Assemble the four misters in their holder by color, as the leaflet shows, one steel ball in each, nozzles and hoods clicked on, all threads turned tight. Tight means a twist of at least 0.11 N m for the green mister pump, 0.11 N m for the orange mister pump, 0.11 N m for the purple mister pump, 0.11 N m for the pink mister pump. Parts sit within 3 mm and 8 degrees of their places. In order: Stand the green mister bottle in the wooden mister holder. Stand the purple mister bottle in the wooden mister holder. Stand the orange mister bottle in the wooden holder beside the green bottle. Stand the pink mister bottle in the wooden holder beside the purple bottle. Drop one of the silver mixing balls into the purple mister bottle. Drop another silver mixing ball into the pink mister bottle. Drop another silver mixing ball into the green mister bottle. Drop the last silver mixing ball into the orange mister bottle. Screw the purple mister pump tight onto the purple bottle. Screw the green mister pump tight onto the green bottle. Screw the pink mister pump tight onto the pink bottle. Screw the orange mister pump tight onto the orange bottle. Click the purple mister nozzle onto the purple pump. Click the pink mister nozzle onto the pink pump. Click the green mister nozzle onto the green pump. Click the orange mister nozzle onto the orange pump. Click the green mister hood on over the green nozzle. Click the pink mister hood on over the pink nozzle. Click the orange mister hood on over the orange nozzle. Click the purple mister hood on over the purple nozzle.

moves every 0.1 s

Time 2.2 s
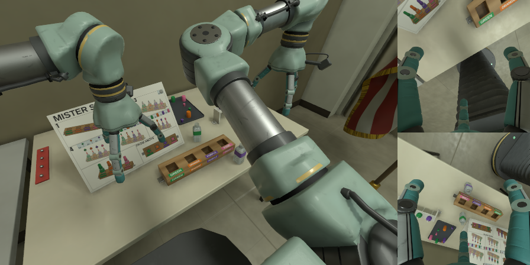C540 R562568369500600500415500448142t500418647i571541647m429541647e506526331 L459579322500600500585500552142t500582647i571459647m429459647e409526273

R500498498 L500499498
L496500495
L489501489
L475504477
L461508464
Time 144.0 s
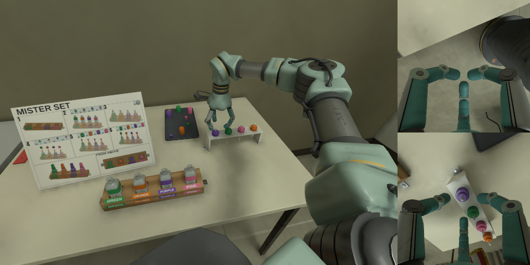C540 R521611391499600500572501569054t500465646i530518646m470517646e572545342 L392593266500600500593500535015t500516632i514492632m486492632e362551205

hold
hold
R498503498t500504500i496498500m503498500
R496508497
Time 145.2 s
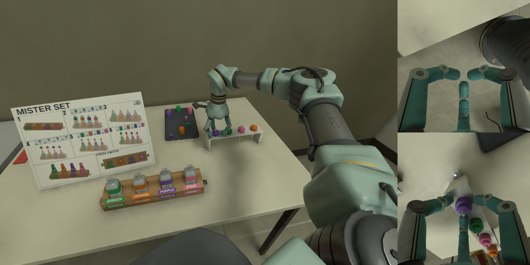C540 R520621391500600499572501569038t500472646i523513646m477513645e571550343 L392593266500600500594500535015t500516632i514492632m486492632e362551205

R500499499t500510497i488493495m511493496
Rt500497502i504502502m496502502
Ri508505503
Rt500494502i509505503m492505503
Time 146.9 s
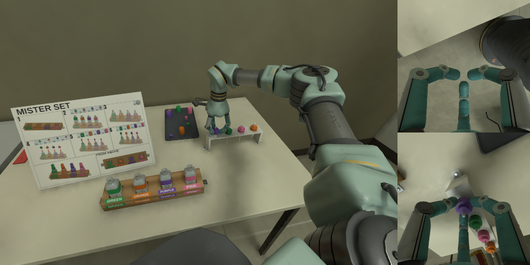C540 R520617391500600499570501572026t500480646i518511646m482510646e571548343 L392593266500600500593500535015t500516632i514492632m486492632e362551205

R498429495500466500500
R492423489500460500500
R479434473500456500500t500509496i488493495m511493495
R464454455500455500500i488493494
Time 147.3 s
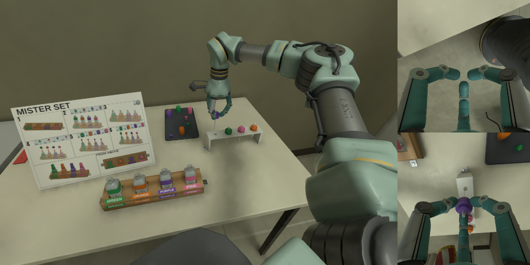C540 R518594388499600500536501593025t500480646i518510646m482510646e571535341 L392593266500600500593500535015t500516632i514492632m486492632e362551205

R452476440500455500500
R446490433500455500500m512493494
R444497431500456500500
R444499430500456500500
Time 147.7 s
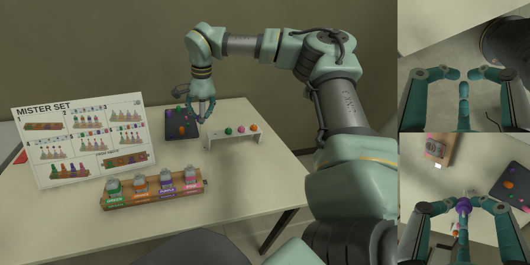C540 R501589368500600500486500599025t500480646i518510646m482510646e566529340 L392593266500600500593500535015t500516632i514492632m486492632e362551205

R445500430500456500500
R446500431499456500500
R450502437499459500500
R456505444499464500500
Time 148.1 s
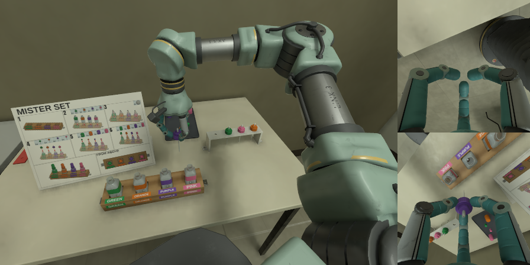C540 R483589346501600500441500580025t500480646i518510646m482510646e553526342 L392593266500600500593500535015t500516632i514492632m486492632e362551205

R468511458499472500500
R479515472499480501500
R490513486499489501500
hold
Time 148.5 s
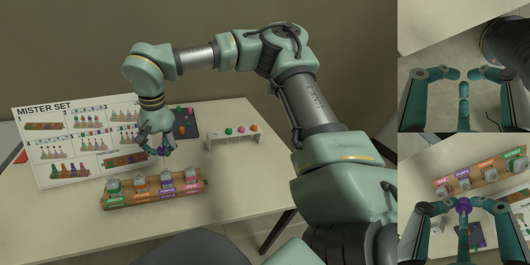C540 R475593335501600499421501561025t500480646i518510646m482510646e544527342 L392593266500600500594500535015t500516632i514492632m486492632e363551205

hold
hold
hold
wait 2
R502499500
